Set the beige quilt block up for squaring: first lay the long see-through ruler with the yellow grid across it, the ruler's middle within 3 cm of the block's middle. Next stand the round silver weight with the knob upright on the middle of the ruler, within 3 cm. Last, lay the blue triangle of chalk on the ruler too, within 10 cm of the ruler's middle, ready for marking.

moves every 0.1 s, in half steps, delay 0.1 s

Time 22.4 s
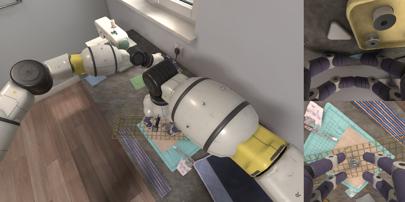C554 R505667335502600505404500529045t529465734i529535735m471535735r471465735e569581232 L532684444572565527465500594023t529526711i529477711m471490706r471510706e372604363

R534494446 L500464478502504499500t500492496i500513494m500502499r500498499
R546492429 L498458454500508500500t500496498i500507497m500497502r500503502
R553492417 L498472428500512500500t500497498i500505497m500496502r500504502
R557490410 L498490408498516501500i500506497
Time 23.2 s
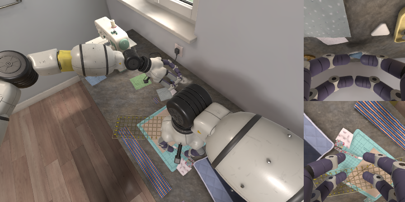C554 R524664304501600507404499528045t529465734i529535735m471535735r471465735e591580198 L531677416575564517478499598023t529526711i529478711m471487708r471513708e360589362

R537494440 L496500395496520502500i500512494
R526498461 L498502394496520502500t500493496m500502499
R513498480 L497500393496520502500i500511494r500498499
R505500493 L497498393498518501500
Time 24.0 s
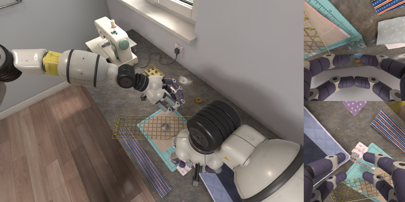C554 R532663293501600505404500528045t529465734i529535735m471535735r471465735e595581189 L529676372577564500501499600023t529526711i529478711m471489707r471511707e355578359

L498502399496518502500
L498506399496518502500
L499516414498516501500i500509496m500500499r500500499
L499524434498514501500t500495497i500508496m500499500r500501500
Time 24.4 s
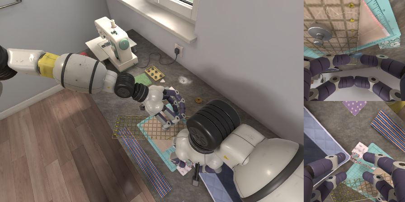C554 R532663292501600505404500529045t529465734i529535735m471535735r471465735e595581189 L529677351576564491512500599023t529526711i529478711m471488707r471511707e357576358

L500530462
L498528487t500494497i500510495m500501500r500499500
L501516497t500493496i500511495m500502499r500498499
L500506500t500495497i500508496m500500501r500500501
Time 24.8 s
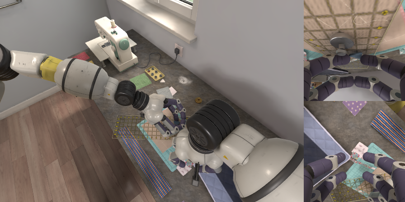C554 R532663292501600505404500529045t529465734i529535735m471535735r471465735e595581189 L528682344575565488516500599023t529526711i529478711m471488707r471512707e358578359

Lt500497498i500506497m500497501r500503501
hold
Li500504498m500498501r500502501
Lt500499500i500501500m500501500r500499500
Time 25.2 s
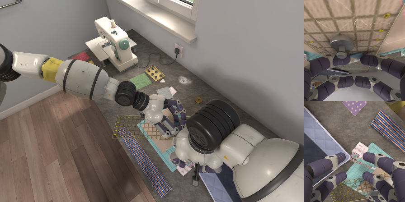C554 R532663292501600505404500529045t529465734i529535735m471535735r471465735e595581189 L528682344575564487517500599023t529526711i529478711m471486708r471514708e358579359

L500502500t500501500i500499500
Lt500503500i500497500m500499499r500501499
L500500500t500506500i500494500m500496500r500505500
Lt500514501i500483500m500481501r500520501
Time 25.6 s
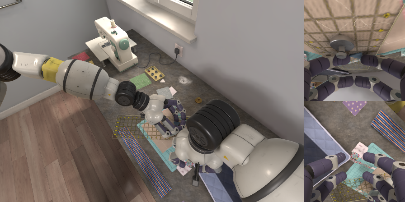C554 R532663292501600505404500529045t529465734i529535735m471535735r471465735e595581189 L528682344575564487517500599024t529527711i529477711m471486708r471513708e358579359

L500496500i500483499m500481502r500519502
L500484500t500506500i500490499m500485502r500515502
L501466502t500500499i500500499
L500440500t500496499i500504500m500497501
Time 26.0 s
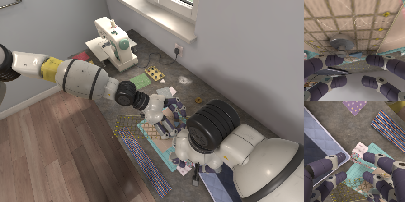C554 R532663292501600505404500529045t529465734i529535735m471535735r471465735e595581189 L528680344575564487517500599054t529540712i529461710m471467710r471533710e357578359

L500420500
L500410500
L500418500
L503436501
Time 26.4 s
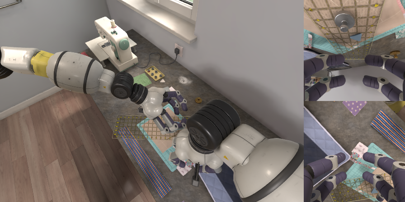C554 R532663292501600505404500529045t529465734i529535735m471535735r471465735e595581189 L528664344575564488516500599046t529536711i529465710m471465710r471535710e352572357

L502458499
L502478499
L500492500
hold
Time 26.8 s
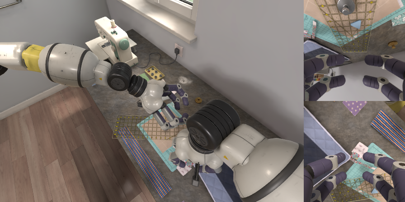C554 R532663292501600505404500529045t529465734i529535735m471535735r471465735e595581189 L528656344575565487517500599046t529536711i529465710m471465710r471535710e352570356

hold
hold
hold
hold
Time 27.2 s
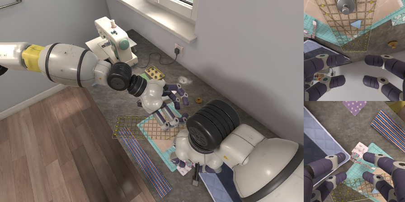C554 R532663292501600505404500529045t529465734i529535735m471535735r471465735e595581189 L528656344575565487517500599046t529536711i529465710m471465710r471535710e351571357

hold
hold
hold
hold
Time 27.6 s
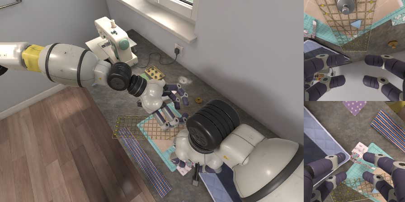C554 R532663292501600505404500529045t529465734i529535735m471535735r471465735e595581189 L528656344575564487517500599046t529536711i529465710m471465710r471535710e351571357

hold
hold
hold
hold
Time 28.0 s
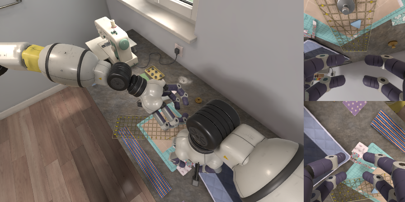C554 R532663292501600505404500529045t529465734i529535735m471535735r471465735e595581189 L528656344575564487517500599046t529536711i529465710m471465710r471535710e351571357

done
